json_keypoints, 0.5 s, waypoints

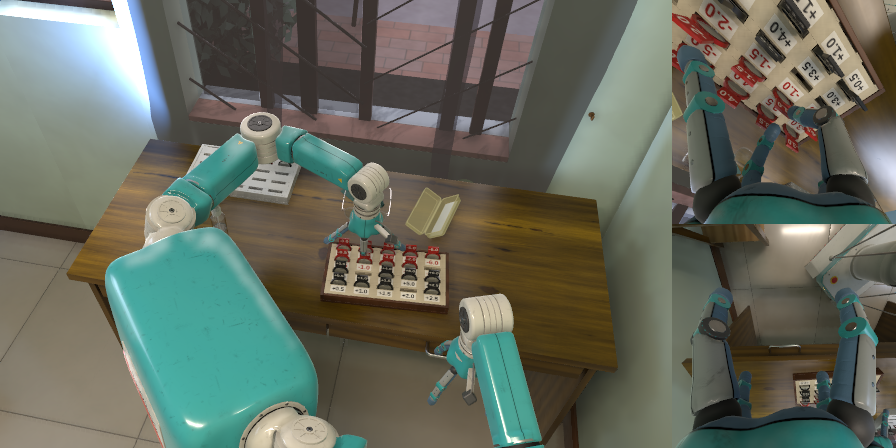R 397 -278 181, 0 0 -100, 0 100 0, 126, tips 0 -73 123, 72 0 123, 0 72 123, -72 0 123. L 467 151 85, 0 0 -100, -63 -78 0, 16, tips 0 15 123, 92 0 113, 0 -15 123, -91 0 113. Base. Camera -80 -592 1197, 35 56 -75, 85 -53 0
{"right": {"points": [397.3, -277.7, 301.4, 397.1, -350.7, 181.3, 397.1, -204.6, 181.4], "thumb": [0.0, -72.6, 123.2], "index": [72.4, 0.0, 123.3], "middle": [0.0, 72.4, 123.3], "ring": [-72.4, 0.0, 123.3]}, "left": {"points": [467.1, 150.4, 205.5, 455.3, 136.5, 85.5, 478.1, 164.9, 85.5], "thumb": [0.0, 14.8, 123.2], "index": [91.6, 0.0, 112.6], "middle": [0.0, -15.1, 122.9], "ring": [-91.2, 0.0, 113.0]}, "base": [0.0, 0.0, 0.000]}

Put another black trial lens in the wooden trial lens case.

{"right": {"points": [397.3, -277.5, 301.4, 396.9, -350.5, 181.4, 397.0, -204.4, 181.5], "index": [72.3, 0.0, 123.3]}, "left": {"points": [433.1, 334.2, 231.9, 420.5, 321.0, 111.9, 444.4, 348.9, 112.0], "thumb": [0.0, 14.9, 123.2], "index": [95.4, 0.0, 109.0], "middle": [0.0, -15.4, 122.9], "ring": [-95.6, 0.0, 108.8]}, "base": [-0.3, 0.0, 0.000]}
